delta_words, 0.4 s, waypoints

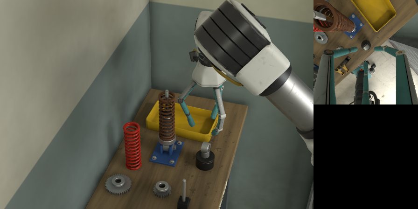R 120 912 1069, 0 100 1, 100 0 -5, 61, tips 0 -37 199, 32 19 199, -32 19 199. Base. Camera 1068, -1 62 78, 100 1 0

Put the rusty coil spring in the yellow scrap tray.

R left 41 up 91 away 19 tipaway 0 open 1t500500500i500500500m499500500 B500500500
